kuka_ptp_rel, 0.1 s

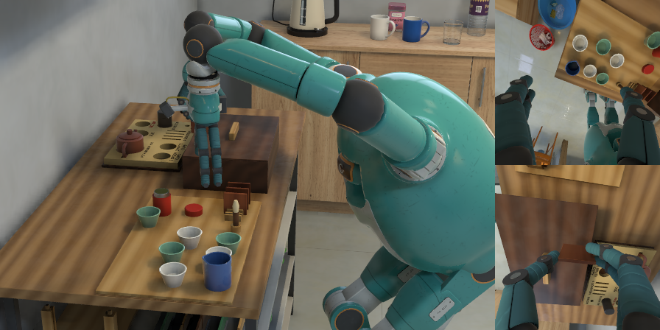R joints 122 84 -60 108 110 -106 66, 473 -260 179, 0 1 -100, 98 -18 0, 44, tips 0 -35 145, 12 20 145, -12 32 147. L joints 159 74 -104 77 -60 104 -55, 547 275 273, 0 0 -100, 0 -100 0, 126, tips 0 75 145, 12 -74 147, -12 -74 147. Torso joints 315. Base. Camera 763 1675 876, -19 -90 -39, -98 21 0

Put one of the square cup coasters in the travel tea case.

R: PTP_REL {A1 -1.58, A2 2.75, A3 0.40, A4 -2.01, A5 -0.83, A6 -0.30, A7 -5.02}
R: GRIP(29.1)
L: PTP_REL {A1 -0.03, A2 -0.06, A3 0.00, A4 -0.08, A5 0.00, A6 0.00, A7 -0.04}
